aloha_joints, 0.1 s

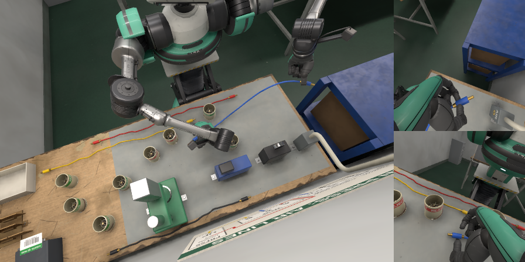R joints 110 17 -116 78 -54 105 61, 439 -118 858, 0 -33 -94, -100 -1 0, 14, tips 17 27 106, 17 67 108, 6 44 75, -10 40 66, -22 39 60. L joints 147 73 -119 125 -86 103 13, 443 315 1016, 59 -13 -80, 60 -60 53, 0, tips 18 -35 106, 19 -57 107, 6 -45 63, -10 -42 56, -22 -41 51. Torso joints 196. Base. Camera 726 -149 1609, -39 6 -92, 33 94 -8
[2.573, 1.271, -2.084, 2.174, -1.496, 1.795, 0.219, 0.00, 0.018, -0.035, 0.106, 0.019, -0.057, 0.107, 0.006, -0.045, 0.063, -0.010, -0.042, 0.056, -0.022, -0.041, 0.051, 1.922, 0.297, -2.027, 1.363, -0.942, 1.832, 1.066, 0.14, 0.017, 0.027, 0.106, 0.017, 0.067, 0.108, 0.006, 0.044, 0.075, -0.010, 0.040, 0.066, -0.022, 0.039, 0.060, 0.196, 0.000, 0.000, 0.000]

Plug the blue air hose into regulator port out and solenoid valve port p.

[2.573, 1.270, -2.085, 2.173, -1.495, 1.795, 0.220, 0.00, 0.021, -0.059, 0.090, 0.024, -0.033, 0.089, 0.006, -0.045, 0.063, -0.011, -0.042, 0.057, -0.021, -0.041, 0.052, 1.917, 0.296, -2.032, 1.378, -0.956, 1.824, 1.054, 0.15, 0.017, 0.026, 0.107, 0.017, 0.067, 0.107, 0.006, 0.044, 0.075, -0.010, 0.040, 0.066, -0.021, 0.039, 0.060, 0.196, 0.000, 0.000, 0.000]
